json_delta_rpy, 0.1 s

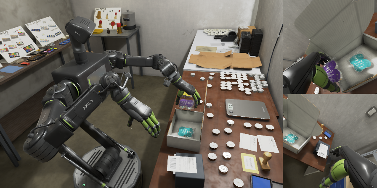R 460 -236 239, 0 0 -100, 100 1 0, 96, tips 15 -12 123, 21 106 124, 4 106 125, -13 107 122, -28 104 102. L 553 126 122, 2 1 -100, -100 -9 -2, 85, tips 14 6 124, 22 -94 125, 4 -95 125, -12 -93 122, -27 -92 108. Base. Camera 724 -755 761, -38 76 -54, 91 40 -8

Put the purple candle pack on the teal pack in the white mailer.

{"left": {"position": {"x": 4.8, "y": -21.8, "z": -0.5}, "rotation": {"roll": 0.0, "pitch": -0.2, "yaw": -0.1}, "grip": 0.73}}
